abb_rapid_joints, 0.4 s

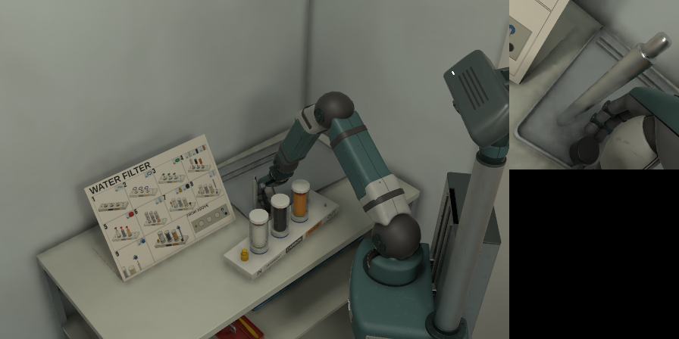R joints 50 47 103 4 2, 429 -416 25, -10 16 -98, 61 -77 -19, 40, tips 15 20 124, 24 74 125, 6 74 125. Torso joints 691. Base. Camera 204 1141 1378, 14 -78 -61, -99 -16 -1
MoveAbsJ [50.1,46.8,103.2,3.7,2.0], vmax, fine, tool0;
g_MoveTo 39.8;
Set_thumb [15.2,19.5,124.3];
Set_index [23.7,74.4,125.4];
Set_middle [6.2,74.2,124.9];
Set_torso [690.8];
Set_base [0.0,0.0,0.0];

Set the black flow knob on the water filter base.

MoveAbsJ [50.1,46.8,103.3,3.7,2.0], vmax, fine, tool0;
g_MoveTo 28.9;
Set_thumb [15.2,25.6,124.3];
Set_index [23.7,67.3,125.4];
Set_middle [6.2,68.4,124.9];
